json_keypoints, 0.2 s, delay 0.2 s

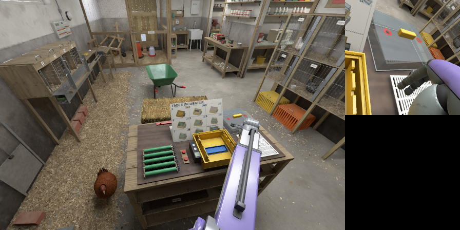R 529 -492 992, 0 1 -100, 68 -73 0, 57, tips 15 11 123, 24 83 123, 6 83 123, -8 31 78, -18 33 70. Base. Camera 38 144 1696, 75 -23 -62, -29 -96 0
{"arm": {"points": [528.9, -493.1, 1111.9, 503.4, -463.8, 992.0, 555.5, -520.1, 991.7], "thumb": [15.4, 11.5, 122.5], "index": [24.0, 83.3, 123.3], "middle": [6.4, 83.1, 123.0], "ring": [-8.5, 31.4, 78.4], "little": [-18.4, 32.7, 70.4]}, "base": [0.0, 0.0, 0.000]}

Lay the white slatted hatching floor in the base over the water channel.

{"arm": {"points": [522.0, -552.9, 1097.7, 505.9, -518.5, 977.6, 538.7, -587.7, 977.8], "thumb": [15.5, 11.2, 122.5], "index": [24.0, 83.5, 123.3], "middle": [6.3, 82.7, 123.1], "ring": [-8.5, 31.3, 78.1], "little": [-18.0, 32.6, 70.5]}}
